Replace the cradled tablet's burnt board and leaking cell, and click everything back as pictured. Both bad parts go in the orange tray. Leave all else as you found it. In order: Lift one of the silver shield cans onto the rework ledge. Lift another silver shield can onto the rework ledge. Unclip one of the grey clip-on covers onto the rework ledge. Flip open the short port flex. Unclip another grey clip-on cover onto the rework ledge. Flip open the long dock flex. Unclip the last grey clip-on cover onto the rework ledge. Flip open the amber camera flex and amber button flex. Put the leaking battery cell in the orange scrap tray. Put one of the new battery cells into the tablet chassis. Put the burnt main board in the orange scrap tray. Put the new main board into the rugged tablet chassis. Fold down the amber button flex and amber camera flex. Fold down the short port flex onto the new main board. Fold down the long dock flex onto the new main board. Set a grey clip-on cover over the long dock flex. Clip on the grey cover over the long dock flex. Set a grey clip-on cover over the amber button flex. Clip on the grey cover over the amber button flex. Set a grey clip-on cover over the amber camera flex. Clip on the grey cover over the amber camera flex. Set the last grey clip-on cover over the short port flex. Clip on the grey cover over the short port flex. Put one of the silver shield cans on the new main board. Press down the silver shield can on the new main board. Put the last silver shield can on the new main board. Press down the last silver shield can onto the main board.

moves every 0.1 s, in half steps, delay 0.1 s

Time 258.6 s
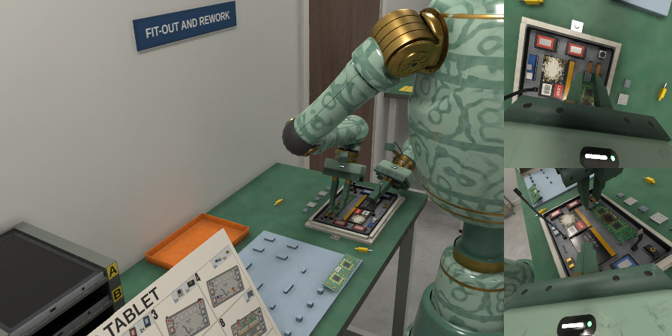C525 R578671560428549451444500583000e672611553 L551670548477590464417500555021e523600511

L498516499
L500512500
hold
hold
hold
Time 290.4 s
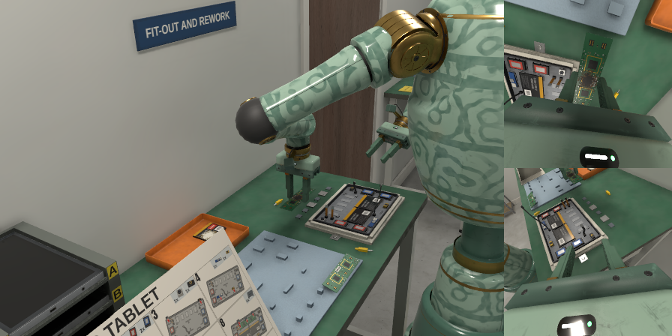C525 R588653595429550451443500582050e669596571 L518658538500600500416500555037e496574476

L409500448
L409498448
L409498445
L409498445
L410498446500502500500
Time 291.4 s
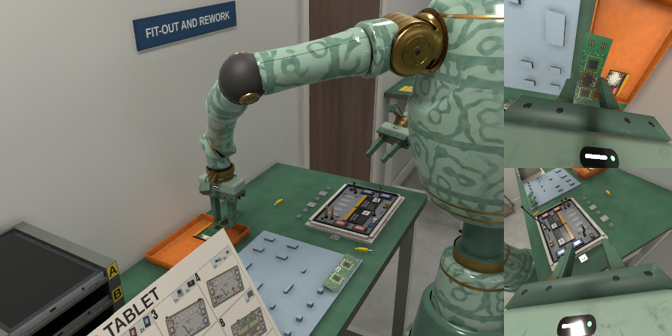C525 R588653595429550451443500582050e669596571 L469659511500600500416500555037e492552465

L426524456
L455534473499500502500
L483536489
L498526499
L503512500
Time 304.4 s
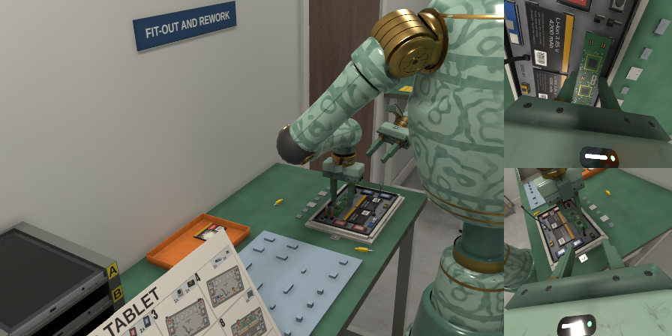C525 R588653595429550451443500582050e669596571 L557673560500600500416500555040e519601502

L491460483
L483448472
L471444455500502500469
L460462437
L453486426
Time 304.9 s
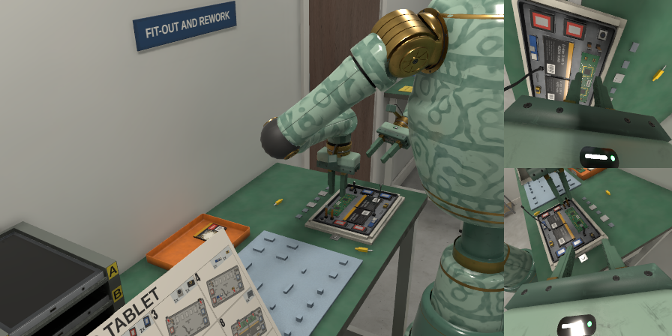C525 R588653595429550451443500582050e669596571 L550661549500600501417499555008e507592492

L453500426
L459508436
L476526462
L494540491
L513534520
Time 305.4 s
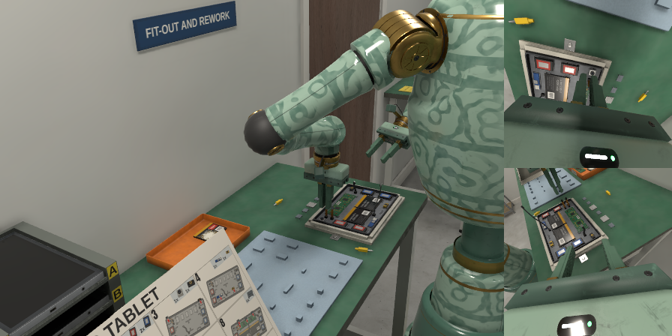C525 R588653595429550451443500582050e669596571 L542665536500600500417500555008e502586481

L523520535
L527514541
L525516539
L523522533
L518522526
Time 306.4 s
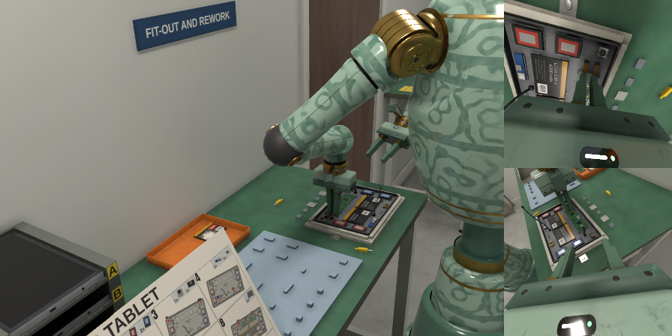C525 R588653595429550451443500582050e669596571 L549674548500600500417500555008e511597491

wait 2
L503488502
L508466509
L524450534
L542450557500500500492
L552458573
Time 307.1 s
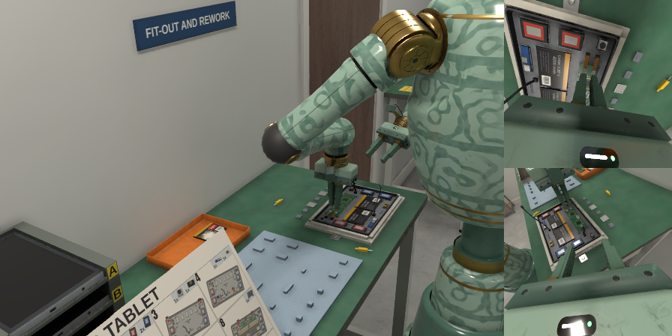C525 R588653595429550451443500582050e669596571 L552668551500600500417500555008e511596494

L555468580
L559478581
L562484580
L562490577
L559498571
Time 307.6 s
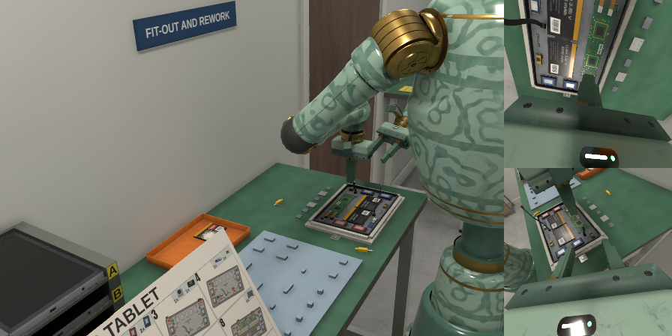C525 R588653595429550451443500582050e669596571 L569660574500600499417500556000e527599518

L541518549
L517536521
L490538490
L473528472
L463522466
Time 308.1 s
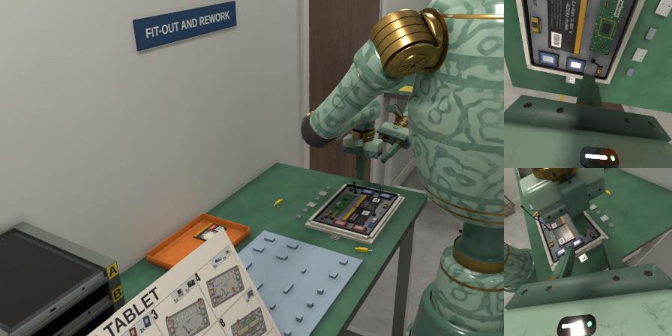C525 R588654595429550451443500582050e669596571 L574666581500600499417500555000e533601521

L460522467
L465526470
L473526477
L485522486
L496514495
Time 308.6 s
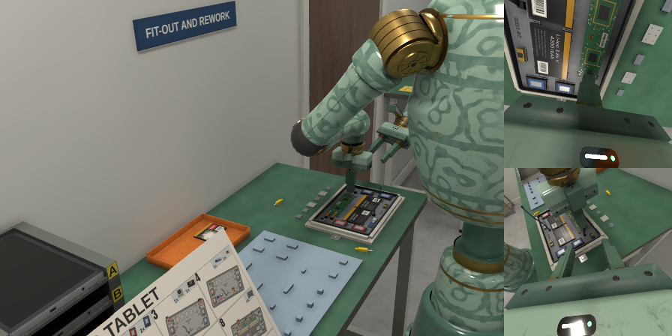C525 R588653595429550451443500582050e669596571 L565673574500600500417500555000e528602514

L500510500
L500508500
hold
hold
hold
L501488498
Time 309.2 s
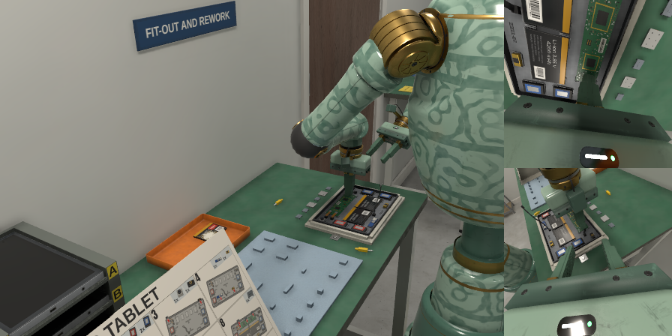C525 R588653595429550451443500582050e669596571 L565674573500600500417500555000e528602514

L508466493
L531452479
L556454460500498500500
L575466449
L581480444
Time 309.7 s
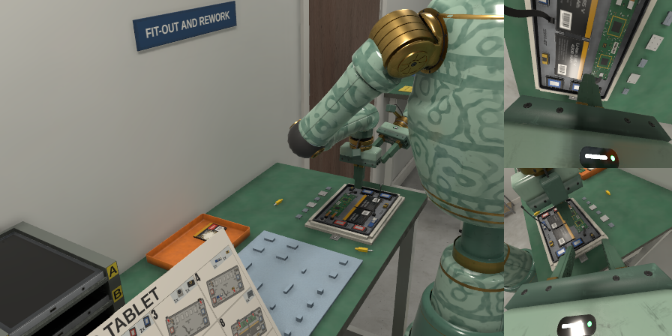C525 R588653595429550451443500582050e669596571 L575664566500600500416500555000e527603512

L585486442
L582486439
L571486434
L553490425
L512494419
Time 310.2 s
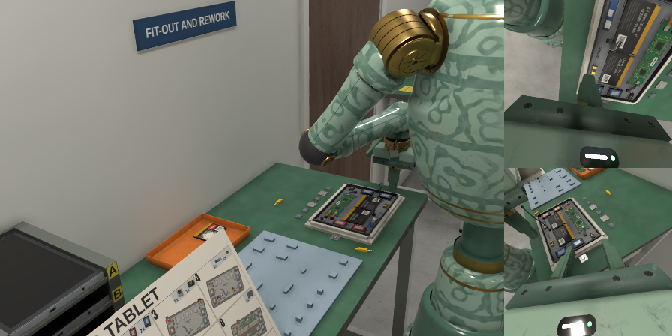C525 R588653595429550451443500582050e669596571 L594660548499600500416499555000e533608510

L474498422
L453500456
L448504495
L450506519
L451506528
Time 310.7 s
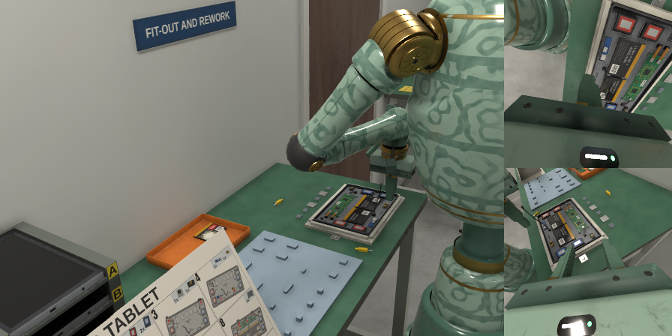C525 R588653595429550451443500582050e669596571 L585661540500600500416500555000e524605502

L451508531
L454514533
L458520531
L458524531
L458524531
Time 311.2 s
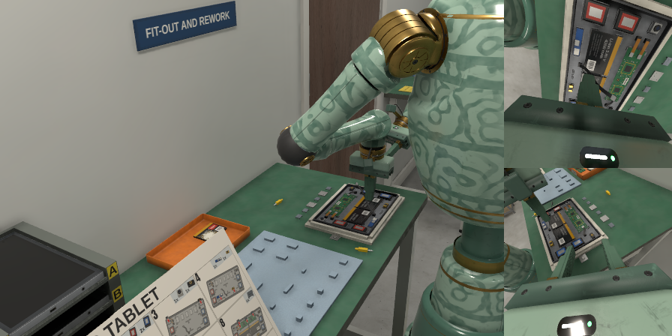C525 R588654595429550451443500582050e669596571 L572666549500600499416500555000e519601501

L458522531
L460522532
L462522534
L467520530
L472516524
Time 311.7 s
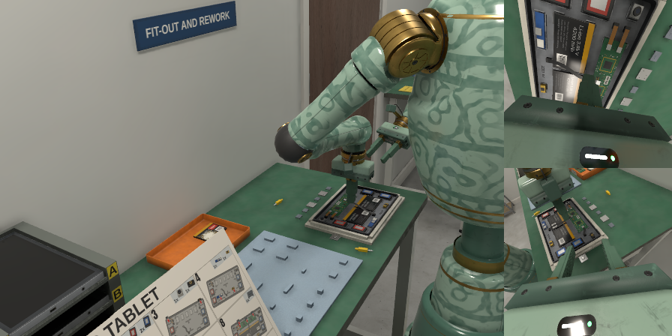C525 R588654595429550451443500582050e669596571 L562672558500600499416500555000e518600503

L483514515
L494512505
L500508500
L501508498
hold
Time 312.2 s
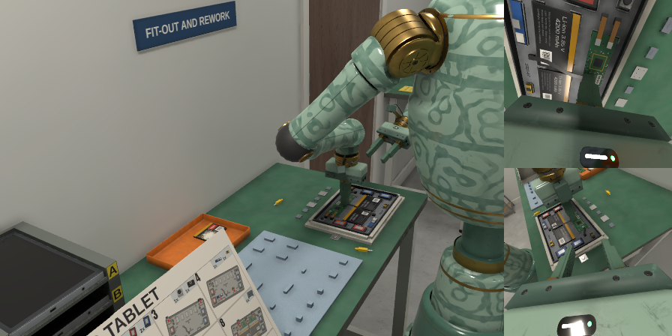C525 R588653595429550451443500582050e669596571 L560674560500600500416500555000e518600503

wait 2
L498488499
L497470500500504500500
L490466510500524500500
L483480515500546500524
L480492520500558500500
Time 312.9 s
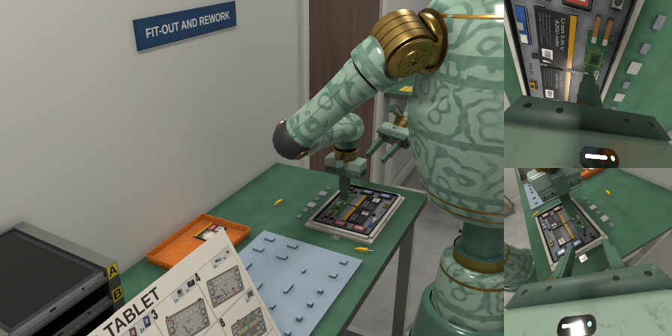C525 R588653595429550451443500582050e669596571 L558669561500600500424500564000e516597505

L477496520500560500500
L476498522500562500500
L476498522500562500500
L477498520500560500500
L476500522499560502500
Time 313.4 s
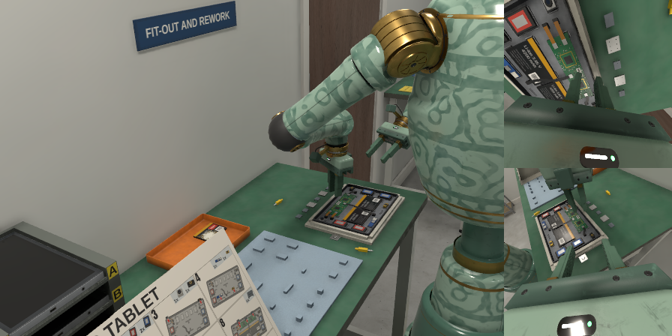C525 R588653595429550451443500582050e669596571 L552668567500600500470500595024e514594508

L476500522499562502500
L477498523500562500500
L476498522500562500500
L476500522502562501500
L478504519502560501500
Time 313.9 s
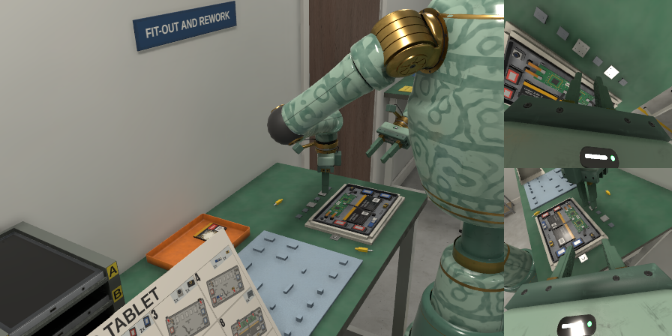C525 R588653595429550451443500582050e669596571 L546668573500600499527500596024e514592512

L482508517500554500500
L489520511500534500500
L494528505
L497522500
L498510499
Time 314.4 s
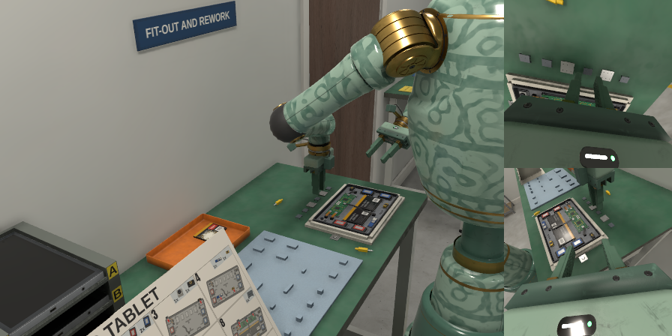C525 R588654595429550451443500582050e669596571 L542673577500600500555500583024e516593514

hold
L500500500
hold
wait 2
L500512500
L497522500500502500500
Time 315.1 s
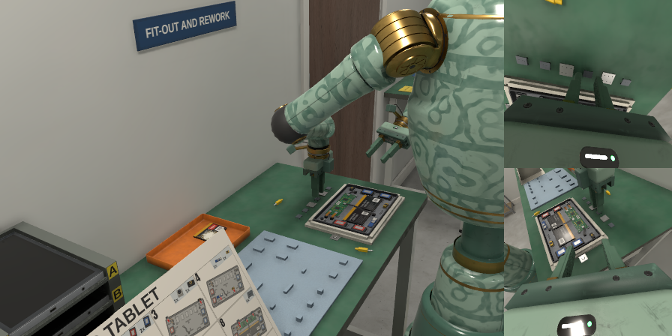C525 R588653595429550451443500582050e669596571 L542674577500600500555500583024e517593514

L498520499
L500512500500500500497
L500506500500500500496
L500502500500500500497
hold
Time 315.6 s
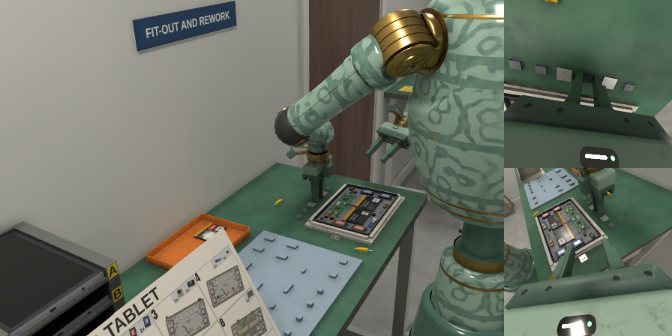C525 R588653595429550451443500582050e669596571 L541678577500600500556500583018e519594514

L501500498500500500497
hold
L498504499500500500497
hold
L498504499500500500497
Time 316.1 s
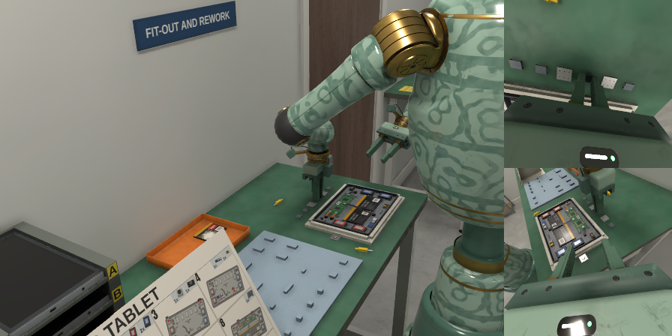C525 R588653595429550451443500582050e669596571 L542678577500600500556500583012e518594514

hold
L501506498500500500497
hold
L500506497500500500512
L500500497
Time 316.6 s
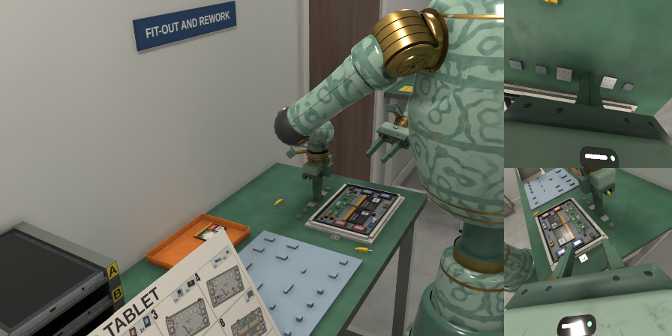C525 R588653595429550451443500582050e669596571 L542678577500600500556500583004e518594514

L501494498
L501488498
L500482500500500500512
L500484500
L500488500
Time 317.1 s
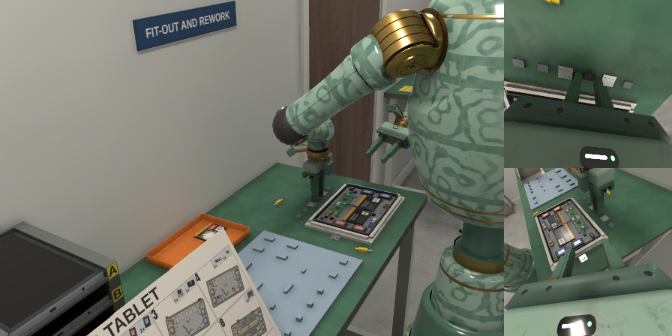C525 R588653595429550451443500582050e669596571 L542676577500600500556500583024e517593514

L500492500
hold
hold
hold
hold
L502512501
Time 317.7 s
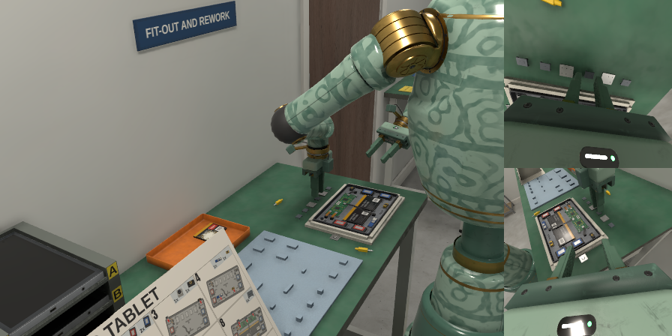C525 R588654595429550451443500582050e669596571 L542674577500600500556500583024e517593514

L503524502
L503522502
L500512500
hold
L501502498
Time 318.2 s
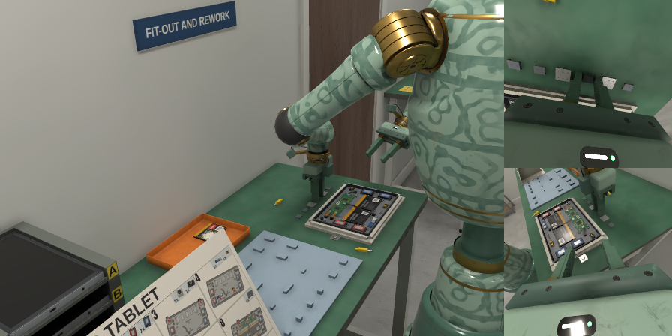C525 R588654595429550451443500582050e669596571 L542678577500600500556500583024e519594515

hold
L500500500500498500497
hold
hold
L501500498500500500497
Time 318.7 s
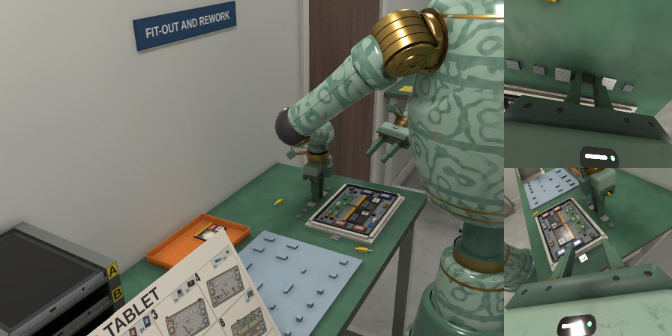C525 R588654595429550451443500582050e669596571 L542679577500600500555500584021e519595515

hold
L501498498500500500497
L500498500
hold
hold
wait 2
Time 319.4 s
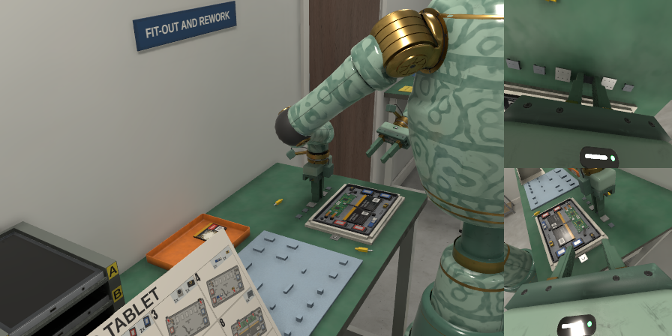C525 R588654595429550451443500582050e669596571 L542678577500600500555500584018e519595515

hold
L501476498
L506456495
L527454475
L551466451
L567482435
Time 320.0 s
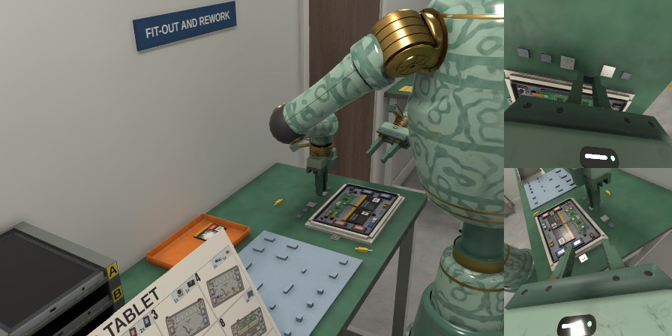C525 R588654595429550451443500582050e669596571 L547670572500600500555499583018e514592511

L572496432
L557508445
L535514464
L518512483500502500500
L509506492
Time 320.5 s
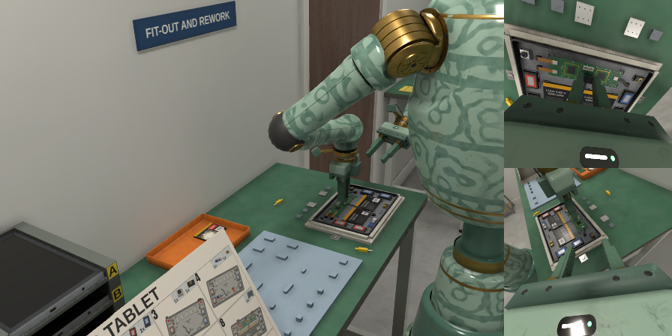C525 R588653595429550451443500582050e669596571 L559671560500600500555500583018e515595507

hold
L501500498
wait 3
L498506499500498500500
L498510499
L498510499
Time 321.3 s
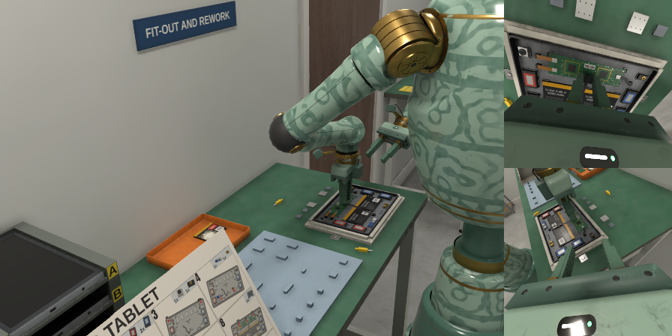C525 R588654595429550451443500582050e669596571 L560673560500600500555500584018e515596506

L500506500
L500504500
L501502498500500500506
hold
hold
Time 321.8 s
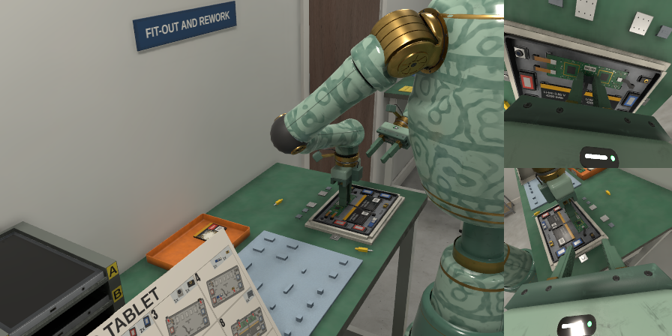C525 R588653595429550451443500582050e669596571 L560674560500600500555500584024e516596506

hold
L500498500
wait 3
L500490500
L501484498
L501486498
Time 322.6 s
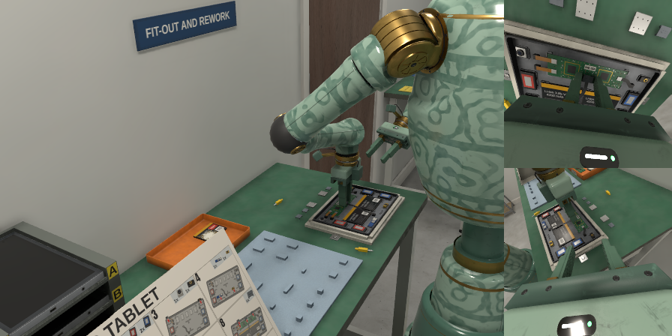C525 R588653595429550451443500582050e669596571 L560672560500600500555500584024e515596506

L500494500500500500476
L500500500
L500504500
L501508498
L501510498
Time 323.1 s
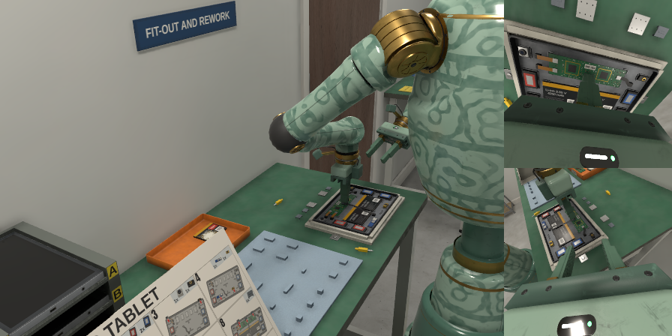C525 R588654595429550451443500582050e669596571 L560673560500600500555500584000e515596506

L501508498
hold
hold
L500510500
L500516500
L500518500
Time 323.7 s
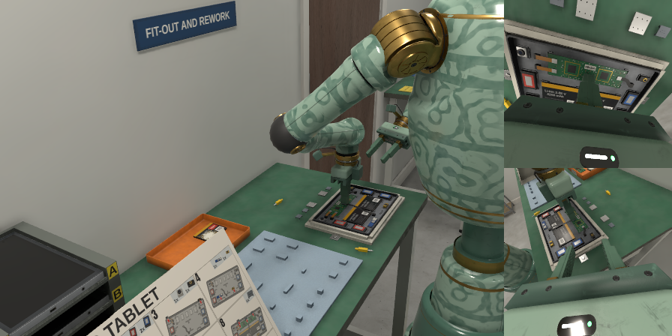C525 R588653595429550451443500582050e669596571 L560673560500600500555500584000e516596506

L500518500
hold
hold
hold
L498496499
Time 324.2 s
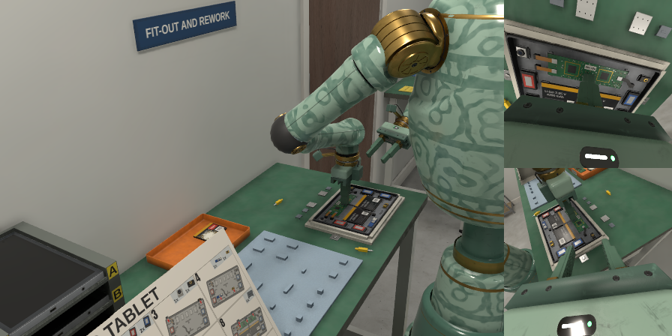C525 R588653595429550451443500582050e669596571 L560673560500600500555500584000e516596507

L491476496
L457468490
L421476478500500500524
L401490472
L396498471
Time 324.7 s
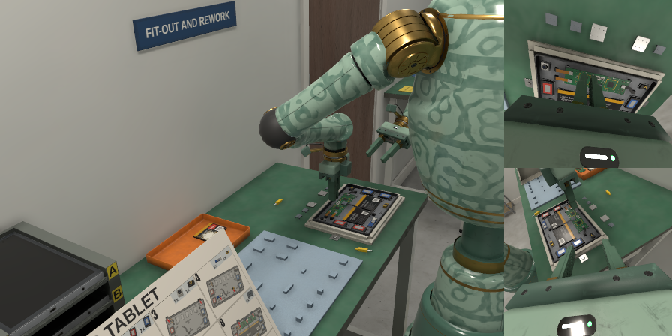C525 R588653595429550451443500582050e669596571 L545668556500600500555500584024e507589500

L395502473
L404506474
L438520483
L474530491500502500500
L494524498
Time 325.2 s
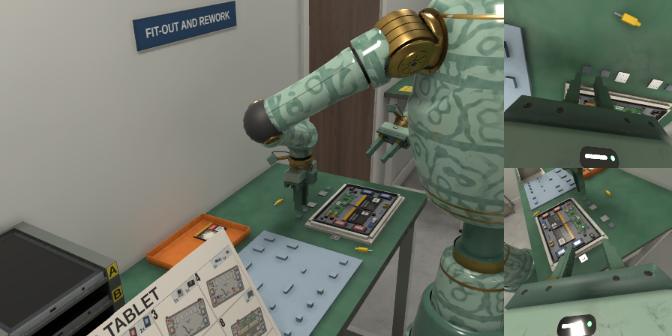C525 R588653595429550451443500582050e669596571 L526672551500600500555500583024e502584492

L500512500
hold
L501500498
hold
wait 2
L498512499500498500500
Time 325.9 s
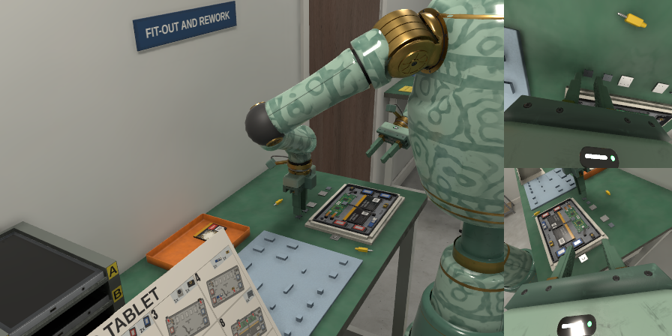C525 R588654595429550451443500582050e669596571 L525674551500600500556500583024e502584492

L498524499
L500522500
L499512502
L500506500
hold
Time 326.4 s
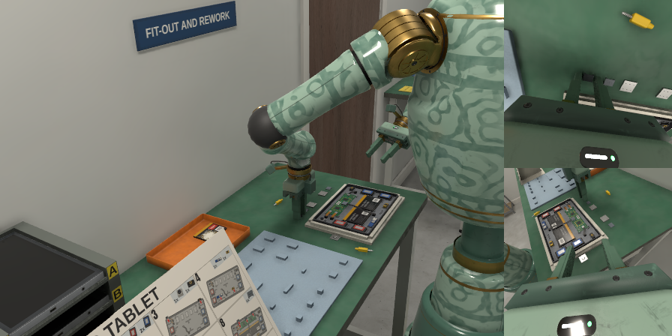C525 R588653595429550451443500582050e669596571 L525678551500600500555500584024e504587492

hold
L500498500500500500497
L500500500500500500496
L500500500500500500497
hold
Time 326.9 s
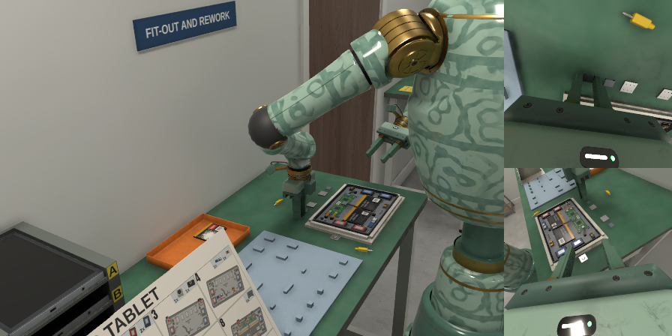C525 R588653595429550451443500582050e669596571 L525679551500600500555500584018e504587493

L501498498500500500497
hold
hold
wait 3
L500482500
L504466498
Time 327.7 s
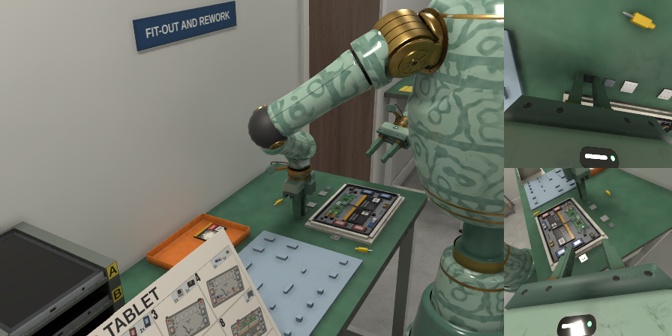C525 R588654595429550451443500582050e669596571 L525677551500600500555500584018e503586492

L521458496
L542460494
L567474491
L581490486
L585500487
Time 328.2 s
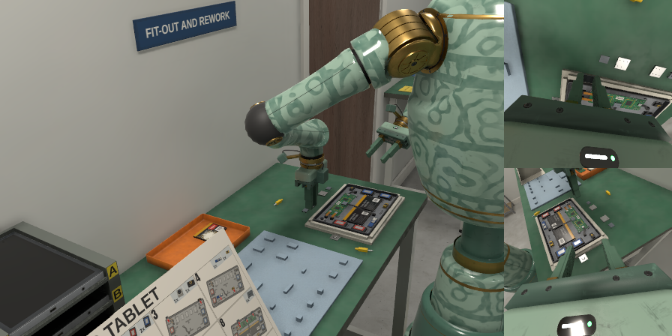C525 R588654595429550451443500582050e669596571 L538669549500600500555500584018e503585492

L580502488
L559508492
L536512495
L515510497
L505506496
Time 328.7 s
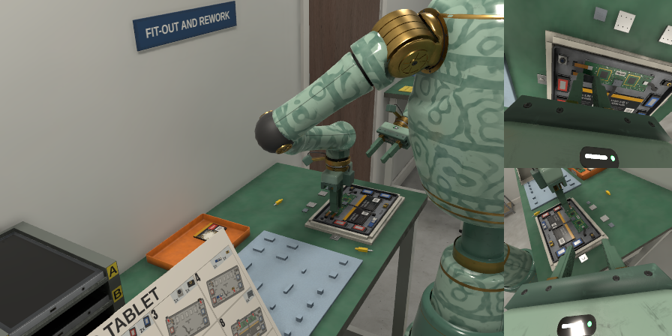C525 R588654595429550451443500582050e669596571 L551671547500600500555500584018e507591495

L501502498
hold
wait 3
L500504500500502500500
L500510500
L500510500
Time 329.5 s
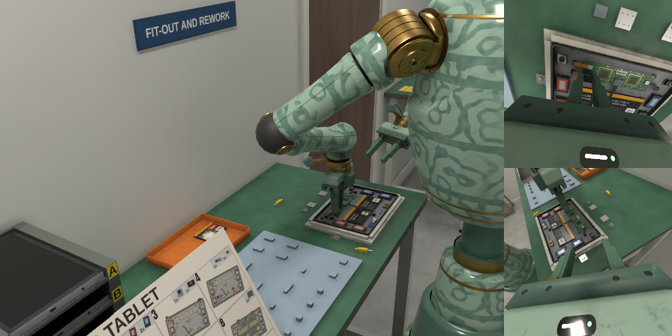C525 R588653595429550451443500582050e669596571 L552672547500600500556500583018e508591495

L500508500
hold
L501500498500500500506
hold
hold
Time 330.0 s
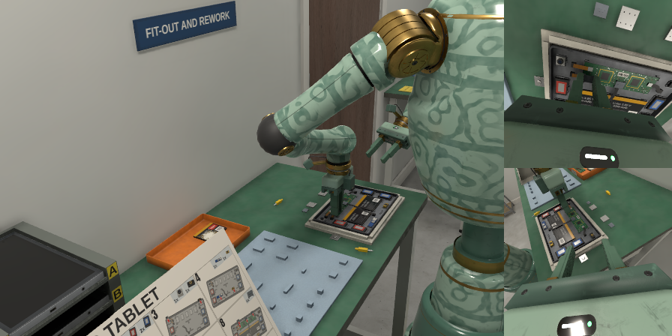C525 R588654595429550451443500582050e669596571 L551674547500600500556500583024e508592495

L500500500
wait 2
L500492500
L500484500
L500486500
L500494500502500501476
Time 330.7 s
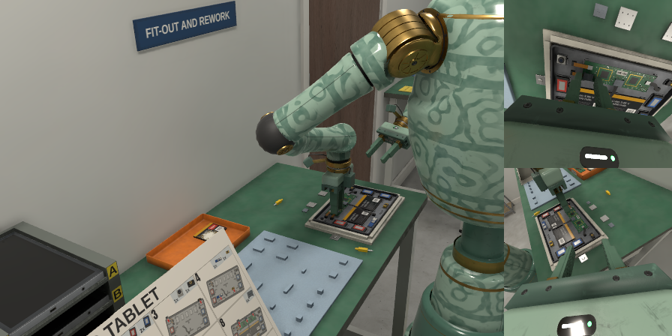C525 R588653595429550451443500582050e669596571 L551672547500600500556500583024e507591495

L501500498
L500504497500500500500
L501508498
L500510500
L500508500
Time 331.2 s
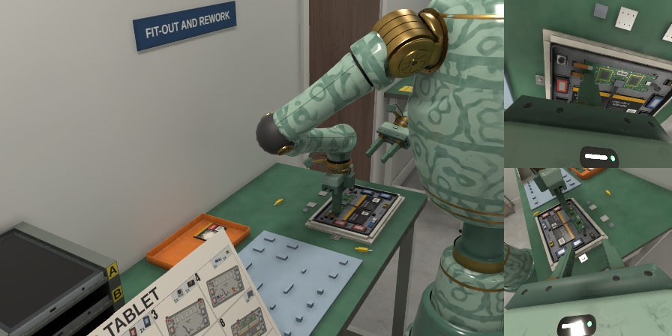C525 R588653595429550451443500582050e669596571 L552673547500600500556500583000e508591495

hold
hold
L500510500
L500516500
L500518500
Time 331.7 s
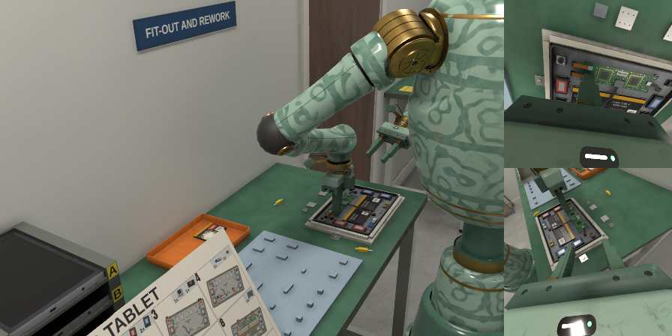C525 R588653595429550451443500582050e669596571 L552673547500600500556500583000e508592495

L500518500
L500520500
hold
hold
L500502500
L496486502
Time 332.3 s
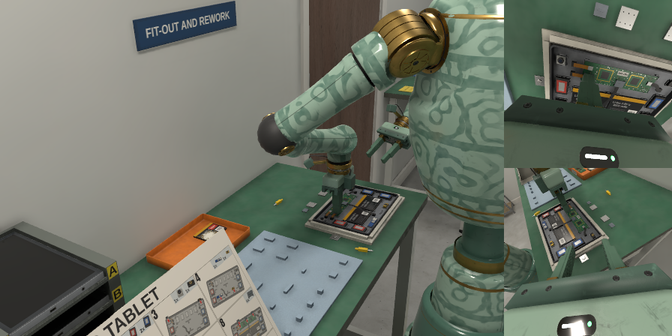C525 R588654595429550451443500582050e669596571 L552673547500600500556500583000e508592495

L476474515
L454470528500500500524
L436480537
L427492542
L427506542
